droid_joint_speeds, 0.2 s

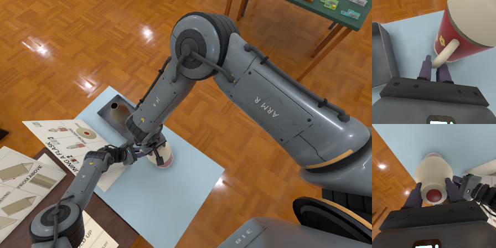R joints 101 -7 -147 93 -32 8 -172, 426 -30 237, 1 0 -100, -2 100 0, 56. L joints 55 6 -121 32 -20 40 -143, 494 37 76, -12 -63 -77, -98 19 0, 17. Torso joints 659. Base. Camera 206 -32 986, 30 -21 -93, -58 -82 0

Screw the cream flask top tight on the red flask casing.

[0.00, 0.02, 0.00, -0.01, 0.02, 0.05, -0.04, 0.51, 0.00, -0.01, 0.00, -0.01, 0.00, 0.00, 0.00, 1.00, 0.000, 0.000, 0.000, 0.00]
